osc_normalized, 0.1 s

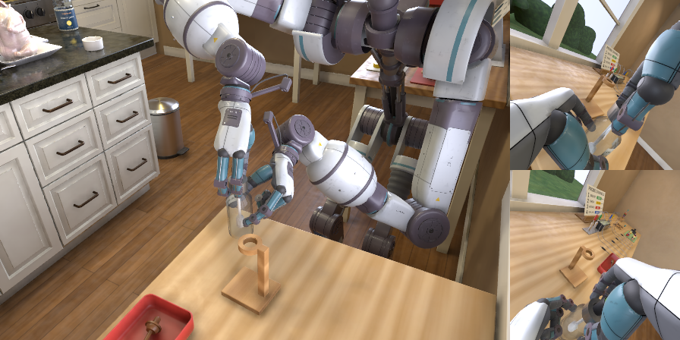R 663 -73 144, 0 -2 -100, 93 38 0, 39, tips 20 28 152, 31 87 154, 5 88 155. L 655 -68 62, 79 -39 -46, -42 -90 4, 32, tips 21 -22 153, 22 -93 154, 9 -55 79. Base. Camera 1212 386 636, -67 -50 -54, -59 80 -1

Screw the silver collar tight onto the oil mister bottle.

[-0.001, -0.003, 0.000, -0.004, 0.003, 0.183, 0.38, 0.000, 0.000, 0.000, 0.000, 0.000, 0.000, 0.000, 0.000, 0.000, 0.000, 0.000, 0.000, 0.000, 0.000, 0.000, 0.72, 0.000, 0.000, 0.000, 0.000, 0.000, 0.000, 0.000, 0.000, 0.000, 0.000, 0.000, 0.000]
